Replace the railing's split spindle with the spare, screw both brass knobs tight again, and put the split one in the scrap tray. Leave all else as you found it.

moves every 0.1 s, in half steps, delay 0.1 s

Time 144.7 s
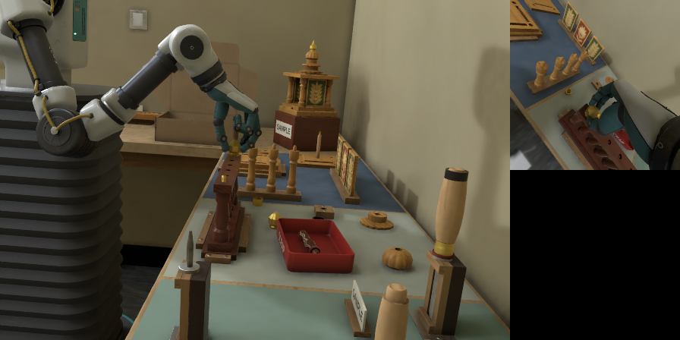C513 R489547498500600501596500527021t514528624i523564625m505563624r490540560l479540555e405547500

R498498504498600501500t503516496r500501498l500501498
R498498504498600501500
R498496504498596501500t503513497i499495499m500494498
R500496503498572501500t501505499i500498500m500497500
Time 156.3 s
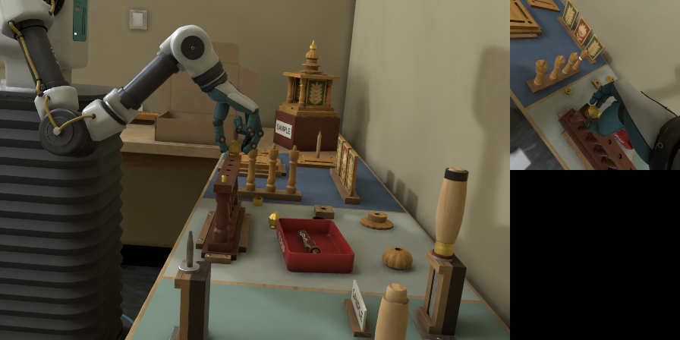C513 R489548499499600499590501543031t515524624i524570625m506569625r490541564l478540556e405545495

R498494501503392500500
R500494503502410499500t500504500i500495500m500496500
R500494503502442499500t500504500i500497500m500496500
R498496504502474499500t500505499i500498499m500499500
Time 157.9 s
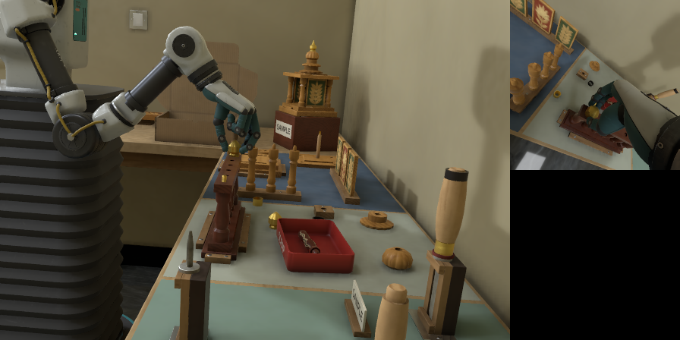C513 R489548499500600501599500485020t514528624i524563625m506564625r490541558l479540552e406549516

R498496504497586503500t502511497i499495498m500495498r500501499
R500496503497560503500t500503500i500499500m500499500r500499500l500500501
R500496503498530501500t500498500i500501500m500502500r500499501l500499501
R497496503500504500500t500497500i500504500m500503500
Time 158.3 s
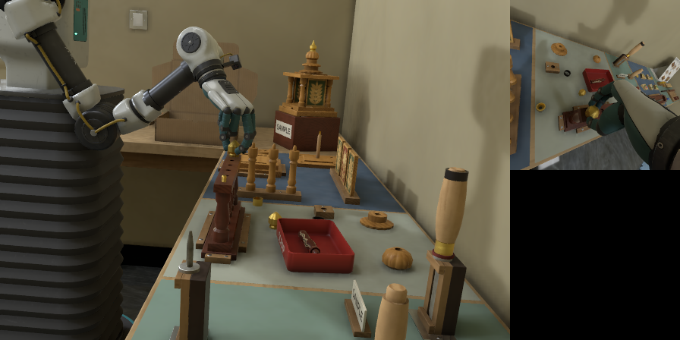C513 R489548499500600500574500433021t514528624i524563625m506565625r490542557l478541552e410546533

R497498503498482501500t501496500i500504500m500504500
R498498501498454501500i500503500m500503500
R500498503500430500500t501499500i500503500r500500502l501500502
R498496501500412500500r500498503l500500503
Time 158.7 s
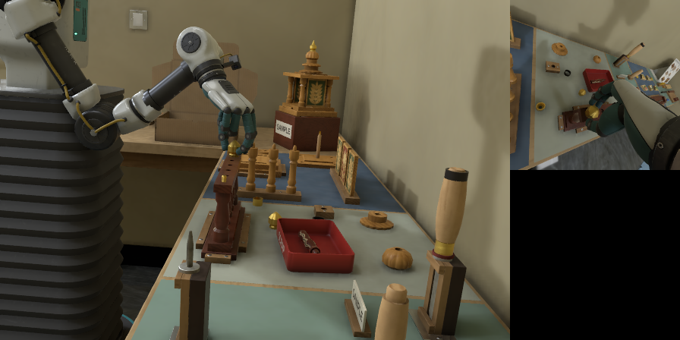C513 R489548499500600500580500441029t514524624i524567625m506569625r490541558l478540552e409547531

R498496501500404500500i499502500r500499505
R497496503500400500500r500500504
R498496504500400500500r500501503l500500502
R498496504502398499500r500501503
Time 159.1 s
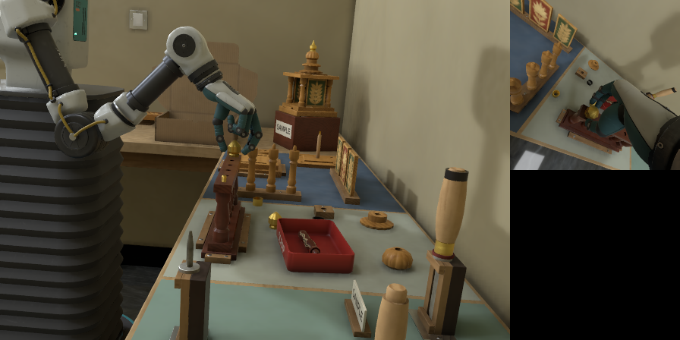C513 R490548498500600499600500491031t515524624i524570625m506569625r490539562l478540555e406549511

R498496504503396500500r500500502
R497496503503394500500r500500502l501500502
R498496501503394500500t500504500i500495500m500496500l501499503
R498496501502402499500
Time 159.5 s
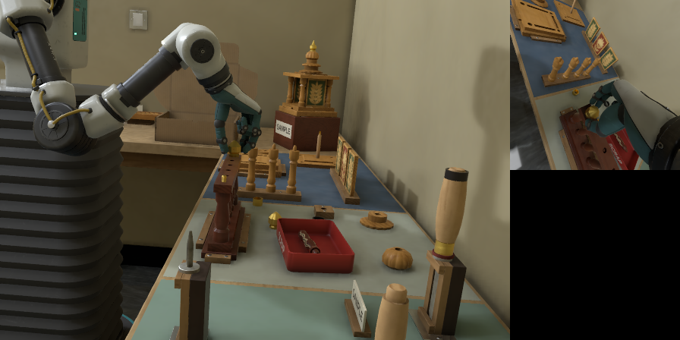C513 R489548499500600499575501566031t515524624i523570625m506569625r490540566l478540557e407541489

R500494503502414499500t500504500i500495500m500495500
R498494504500446500500t500499500i500499500m500499500
Rt501505499i500497499m500498499r500500499l500500499
R497496503500496500500t501513497i499494498m500496498r500500497l500500497
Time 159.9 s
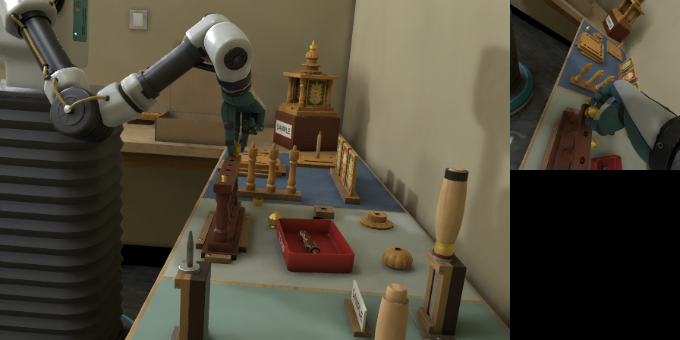C513 R489548499500600500530500595024t515526624i524565626m506565625r490540566l479539560e416534487

R498496501t501518495i499493497m500494497l501500497
Ri499493498r500500497l501501497
R500496503500510500500i499492498m500493498r500500497l501501497
R498496504500530500500r500500497
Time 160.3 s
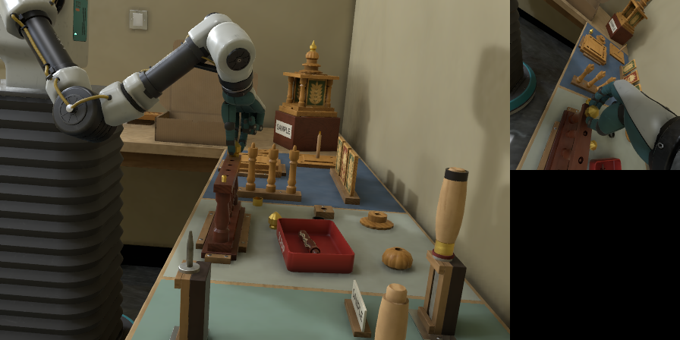C513 R489548498500600500525500597020t515529624i523564625m506564624r490540563l479539557e417534487

R498496504500548500500r500500497l500500498
R497496503500556500500r500500497l500500498
R500496503500550500500
R500496503500536500500t503516495r500501498l500501498
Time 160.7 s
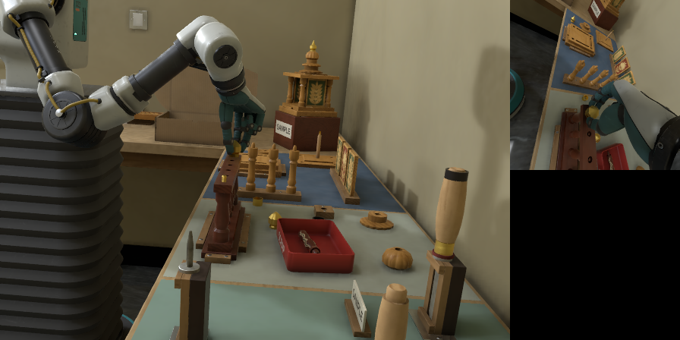C513 R489548499500600500551500586020t514528624i524563625m506564625r491540559l479540553e411537486

R500496503500524500500
R498496501500518500500
R498496504499518498500t504516496r499501499l500501499
R498496504499518498500
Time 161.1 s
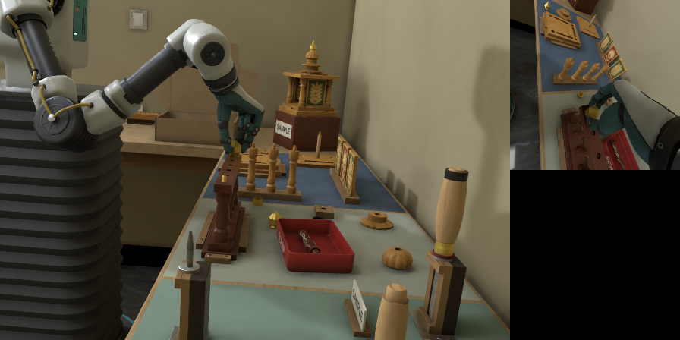C513 R489548499500600500566500575020t514528624i524563625m507564625r491541558l479541552e408540487

R498496504500526500500
R498496501500538500500r500501499
R498496501500550500500
R498496504500556500500
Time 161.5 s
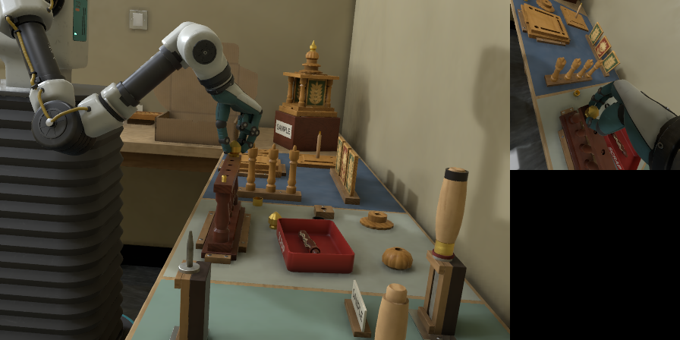C513 R489548499500600500580500560020t515528624i524563625m507564625r490542557l478542551e406542489

R498496504500556500500
R498496504498556501500
R500496503498554501500
R500496503498556501500
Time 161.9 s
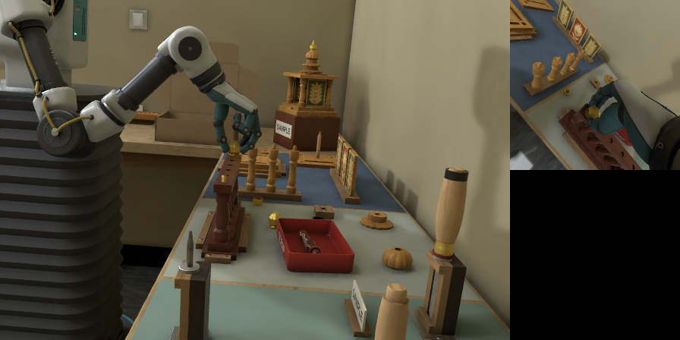C513 R489548499500600501597500525020t514528624i524563625m507564625r490542556l478542551e404547500

R498496501499550498500t506516495m499493497r500501499
R498496501500494500500
hold
Rt508517495
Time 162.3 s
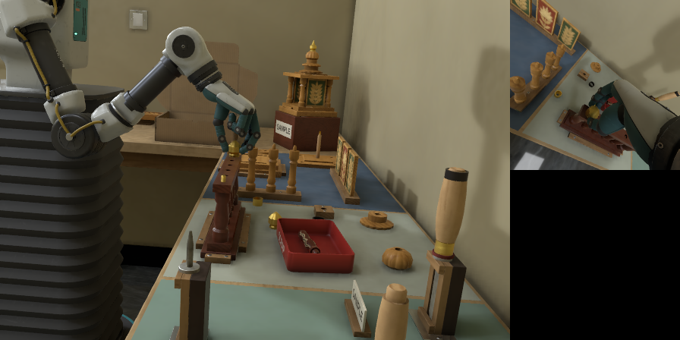C513 R490548499500600501600500501020t512528624i524562625m506564625r490543556l478542551e405549510

R498496504
hold
Rt503513497i499494498m500495498
Rt501505499i500498499m500498499
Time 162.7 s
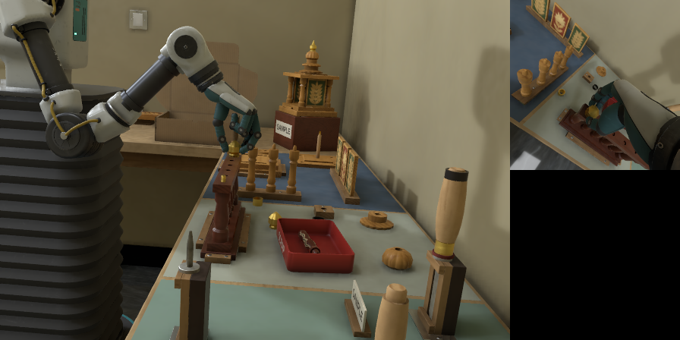C513 R489548498500600501600500509020t515529624i524563625m506564624r490543556l478542551e405548506

R498494504t500499500i500501500m500501500
R498480504t501497500i500503500m500503500
R500460503t501496500i500505500m500505500
R500436500t500493500i500508500m500508500r500499502l500499501
R503430497500496500500t500495500m500506500r500498506l501498505
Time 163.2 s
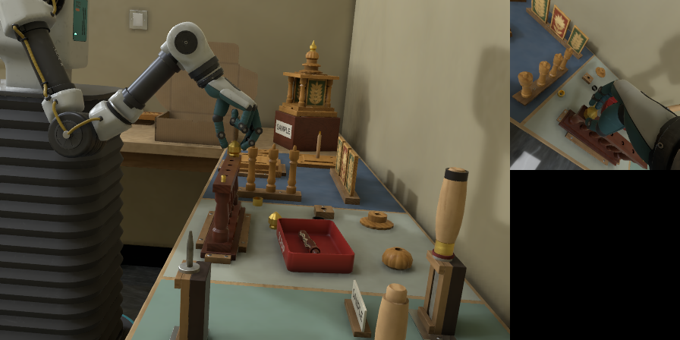C513 R490544499500600501600500509027t515525624i524567625m506567625r490543556l478542551e407547506

R526464482500478500500r500499504l500499504
R555516463498460501500r500499506l500499503
R571556451498450501500r500499505l501498503
R574570451499450498500r500499505l501498503
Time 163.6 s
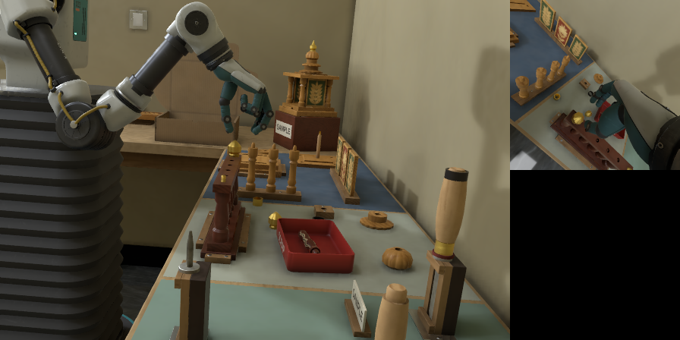C513 R495538495499600500597501523038t515520624i524573625m506573625r490541561l478540555e413541498

R566580457500452497500r500500502
R555586463500458497500r500500501l500500501
R540590473500470497500l500501501
R526586482499480498500
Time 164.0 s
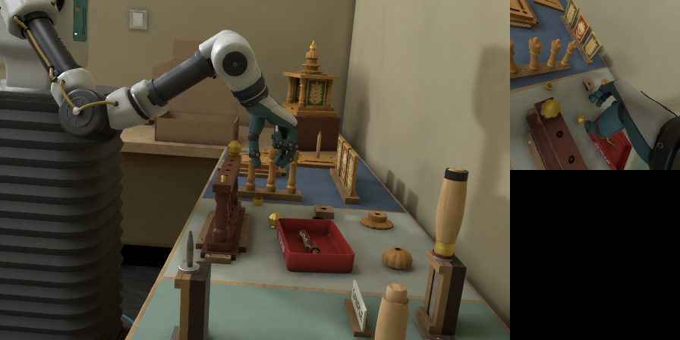C513 R509554486499600500585501553038t515520624i524573625m506573625r490540566l479538558e419534491

R512566493499490498500l500501501
R503542497
R498522501
R498510501
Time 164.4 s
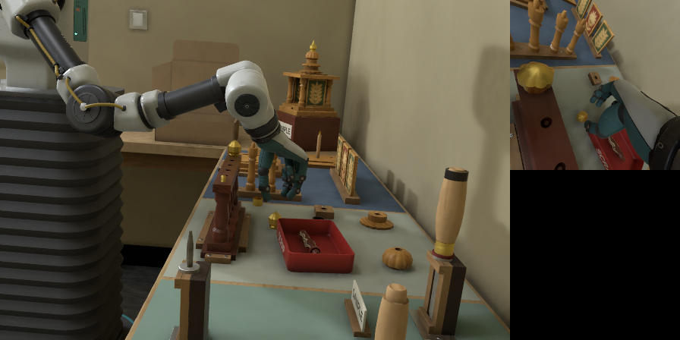C513 R513567483499600500579500561038t515520624i524573625m506573625r490540566l479539559e421533492

hold
hold
R498498501
hold
hold
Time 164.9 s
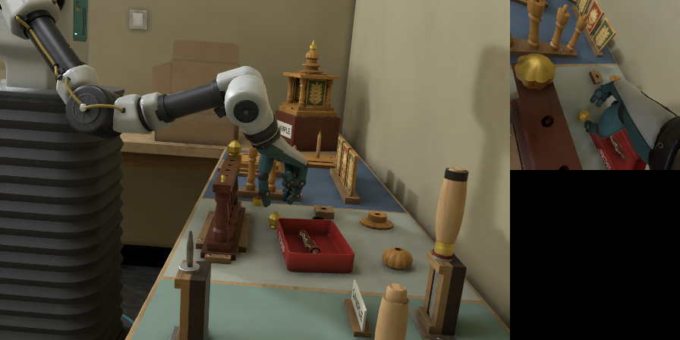C513 R513570483500600500580500561038t515520624i524573625m506573625r490540566l479539559e421533492

hold
R497508503
R496520501
R496534501
R497538500
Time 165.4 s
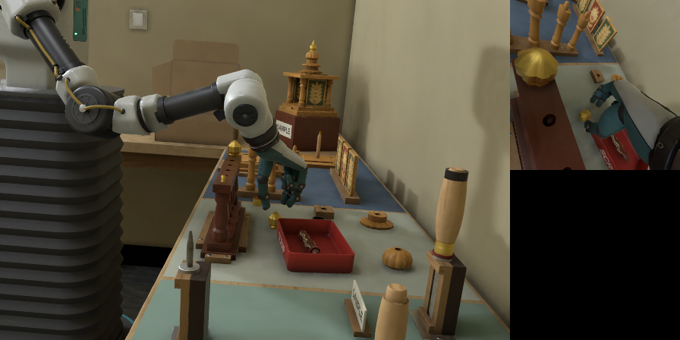C513 R512572483500600500579500561038t515520624i524573625m506573625r490540566l479539559e421534492

R498532501
R498520501
R500508503
hold
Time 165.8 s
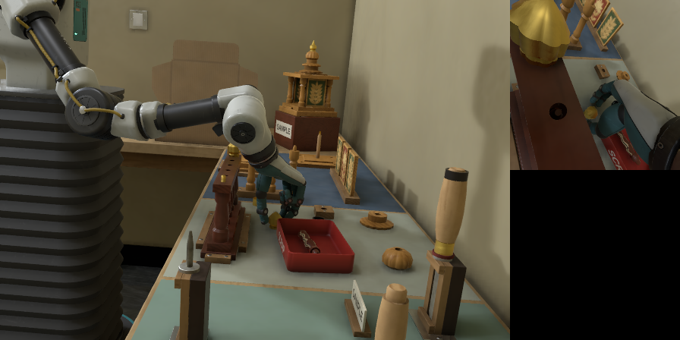C513 R512579483500600500580500561038t515520624i524573625m506573625r490540566l479539559e420534493

hold
R497496503t500506500i500495500m501495500
Rt500501500i499500500m501501500
Rt500507499i499498500m500498500r500500499l500500499
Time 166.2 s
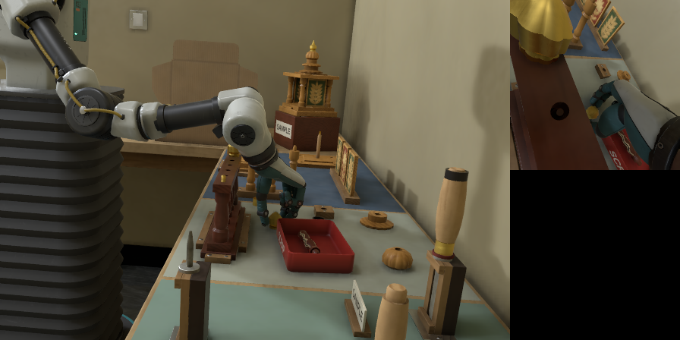C513 R512580483500600500580500561033t515523624i524570625m506571625r490540566l479539559e420534493

R498496501t500504500i500496500m500496500r499500500l500500501
Ri501496500m500491500l500500501
Rt500497500i500496500m500496500r500500501
Rt500497500i500496500m500496500
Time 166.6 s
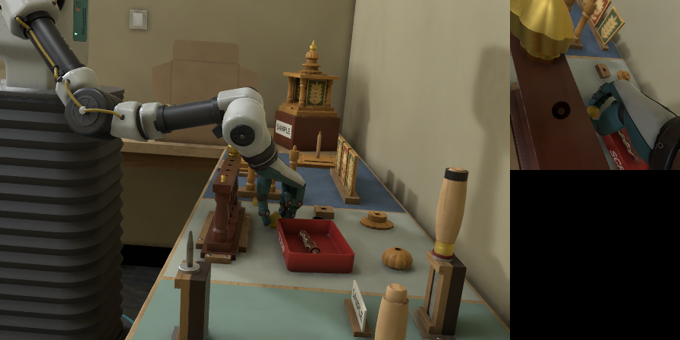C513 R512580483500600500580500561025t515526624i524567625m507566625r490540566l478539560e420534493

Ri500496500m500501500
Rt500505500i500499500m500499500r500500499l501500499
Rt501513498i499498499m500496499r500500497l501500497
Rt501518495i499494498m499492497
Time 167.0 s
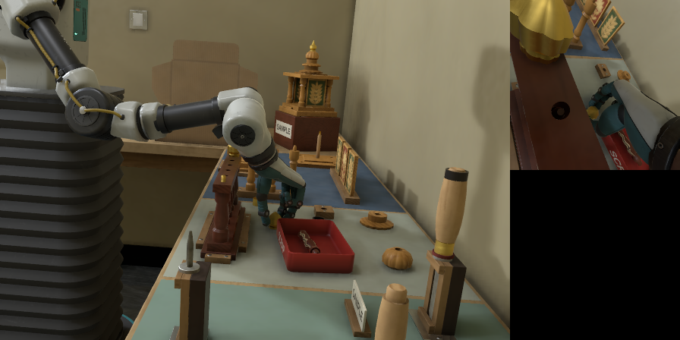C513 R512580483500600500580500561024t515526624i524564625m506565625r490540566l479539559e420534493

Rt501515496r500500497l501500497
Rt501515496i499492498m500491497r500500497
Rt501514496r500500497l500500498
Rm500491497r500500497l500500498
Rr500500497l500500498
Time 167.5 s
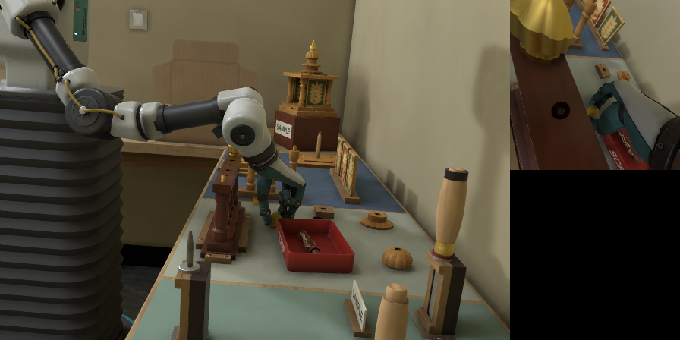C513 R512580483500600500580500561020t515529624i523564625m507564625r490540561l479539556e420534493

hold
Rr500501498l500501498
R498486501
R498470501
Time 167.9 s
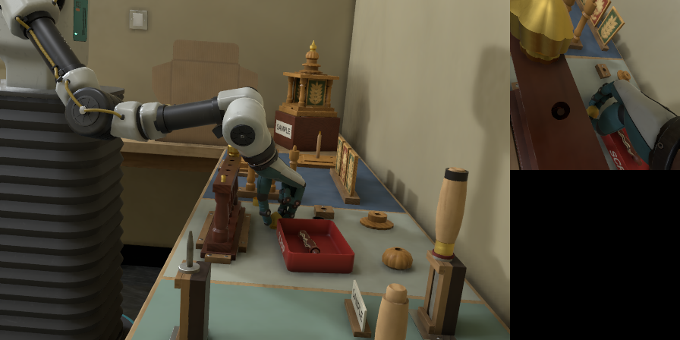C513 R512580483500600500580500561020t515529624i523564625m506564625r490540558l479540553e420534493

R498444501r499501499l500501499
R497418503
R492402493500504500500
R484400480500512500500r500501499l500501499
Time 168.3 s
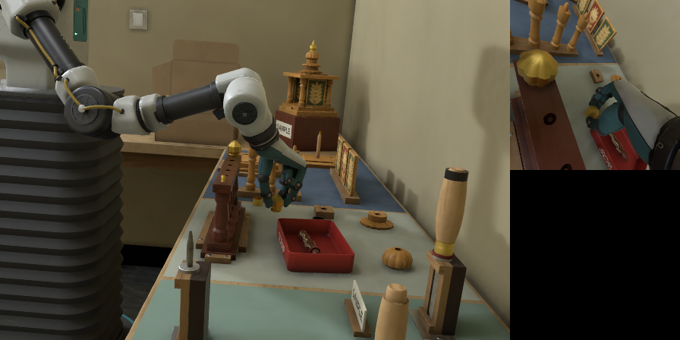C513 R512571483500600500580500561020t515528624i523563625m506564625r490541557l478541552e420534492

R469414458500524500500
R454434439500536500500
R444450424500546500500
R441456420500550500500
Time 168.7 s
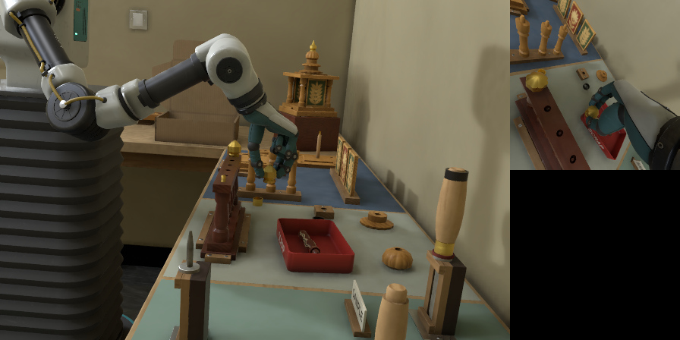C513 R506553473500600500590500544020t515528624i523563625m506564625r490542556l478542551e415533483

R441460420500550500500
R441460420500548500500
R444462424502546499500
R451466432500542500500
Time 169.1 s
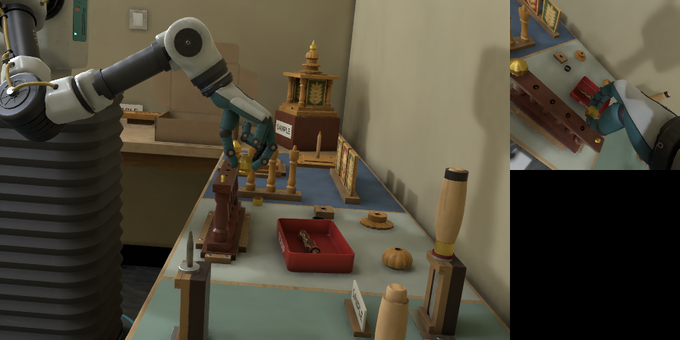C513 R495546458500600499599500515020t515528624i523563625m506564625r490542556l478542551e400529467

R462478449501532502500
R477494472501520502500
R489504486500510500500
R496504495
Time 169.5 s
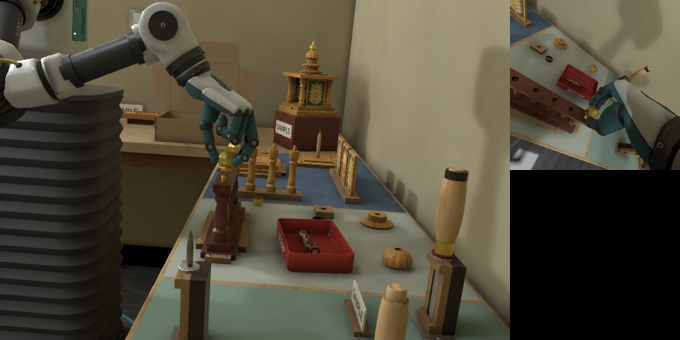C513 R487543447500600500600500491020t515528624i523563625m506564625r490542556l478542551e388522456

R496500498
hold
hold
hold
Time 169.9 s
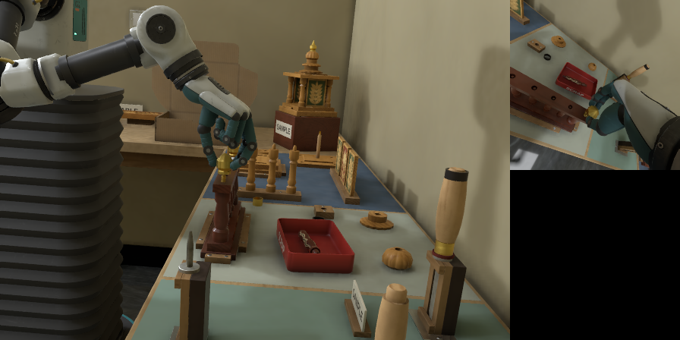C513 R487544446500600500600500491020t515528624i523563625m506564625r490542556l478542551e387521455

hold
hold
R500496503
hold
R500496503500502500500t500514496r500501499
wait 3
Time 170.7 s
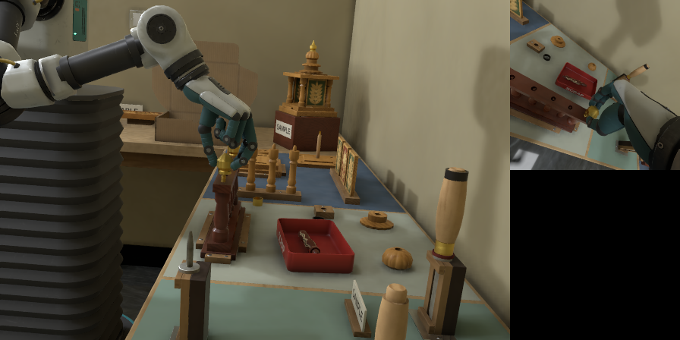C513 R487544446500600500599500490020t515528624i523563625m506564625r490543556l478542551e387522455

hold
R498498504
R498500504
R498504504
R497506503
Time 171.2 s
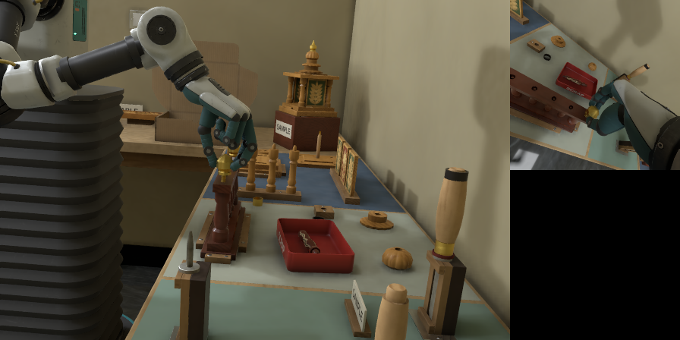C513 R487544446500600500599500490020t515528624i523563625m506564625r490543556l478542551e387522456

R498506501
R498504501
R500506503
hold
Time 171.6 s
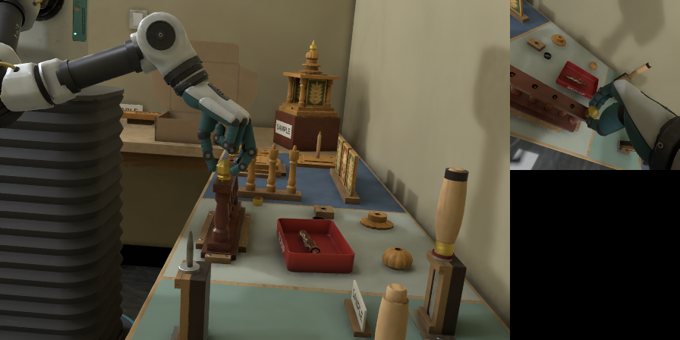C513 R487546446500600500599500490020t515528624i523563625m506564625r490543556l478542551e387523456

hold
R500496503
hold
hold
hold
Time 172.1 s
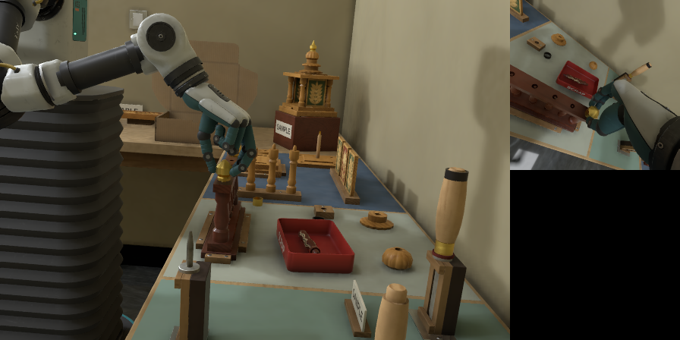C513 R487547446500600500599500490020t514528624i523563625m506564625r490543556l478542551e387523456

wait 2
R500496503500530500500
R500496503500560500500
R500496503500586500500
R500496503500596500500t503515496i499494498m499490496
